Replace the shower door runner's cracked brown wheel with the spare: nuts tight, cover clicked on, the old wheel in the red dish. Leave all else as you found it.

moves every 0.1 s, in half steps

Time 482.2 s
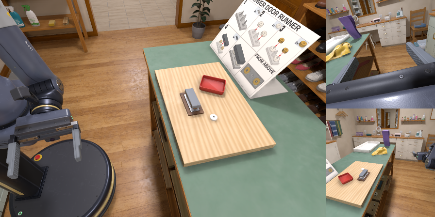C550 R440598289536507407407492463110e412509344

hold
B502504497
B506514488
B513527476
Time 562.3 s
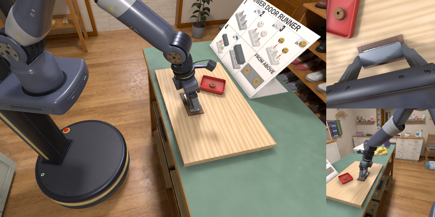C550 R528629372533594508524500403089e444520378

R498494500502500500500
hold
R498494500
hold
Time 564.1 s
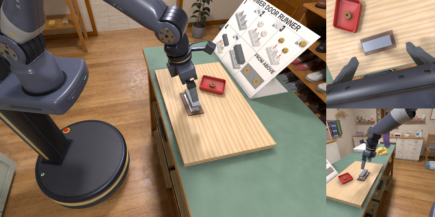C550 R521609365533594508524500403110e433511377

R447434453
R451442457
R461454465
R474468476
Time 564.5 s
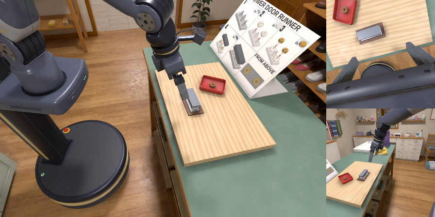C550 R512598357533594508524500403110e421505376

R486484488
hold
R500500500
hold
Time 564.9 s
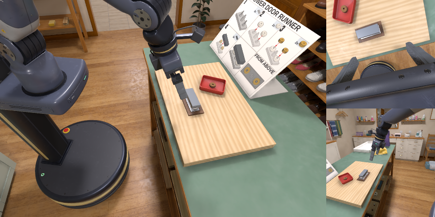C550 R511597356533594508524500403110e419504376

hold
hold
hold
hold
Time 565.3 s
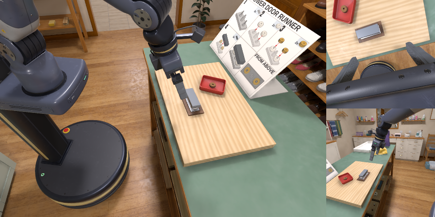C550 R511597356533594508524500403110e420504376

hold
hold
hold
hold
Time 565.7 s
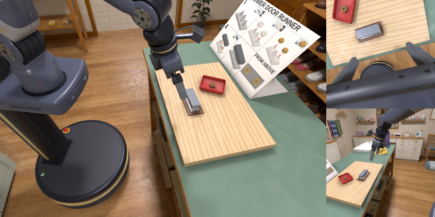C550 R511597356533594508524500403110e420504376

done
